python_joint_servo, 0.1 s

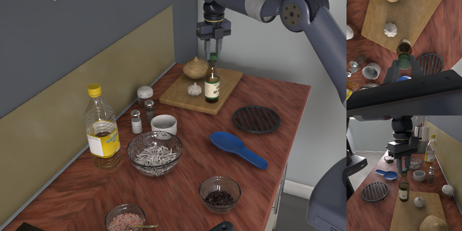R joints 7 58 30 0 91 -163, 691 -83 212, 2 -1 -100, -41 -91 0, 29. Torso joints 587. Camera -86 838 757, 61 -56 -55, -70 -71 -5
arm.servo_j([0.131, 1.011, 0.515, -0.002, 1.591, -2.853])
arm.gripper.move(0.029)
torso.move(0.587)

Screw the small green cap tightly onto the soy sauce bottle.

arm.servo_j([0.131, 1.011, 0.530, -0.002, 1.573, -2.853])
arm.gripper.move(0.000)
